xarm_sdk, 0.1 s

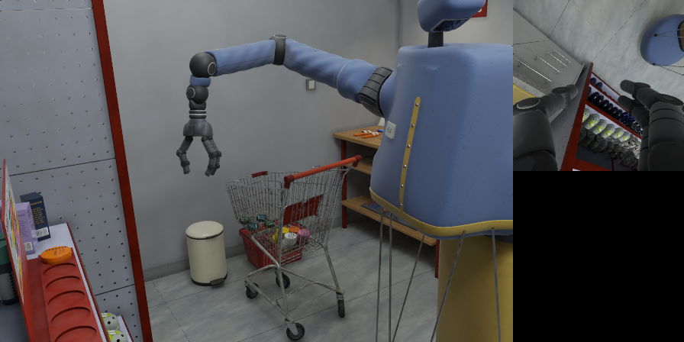R 665 -473 1142, 10 14 -99, -79 62 0, 72, tips 0 -48 177, 15 47 178, -15 47 178. Base. Camera 825 1133 1589, -21 -94 -28, -97 24 -6
arm.set_servo_cartesian([664.9, -473.0, 1142.0, 179.8, 9.8, -128.2])
arm.set_gripper_position(403)
arm.move_thumb(0.0, -48.0, 176.6)
arm.move_index(15.2, 46.7, 178.0)
arm.move_middle(-15.2, 46.7, 178.1)
base.move(0.0, 0.0, 0.0)

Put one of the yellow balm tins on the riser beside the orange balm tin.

arm.set_servo_cartesian([664.0, -473.9, 1142.2, 179.8, 9.9, -128.2])
arm.set_gripper_position(407)
arm.move_index(15.2, 46.3, 178.0)
arm.move_middle(-15.2, 46.3, 178.1)
base.move(-8.3, -30.2, -2.9)
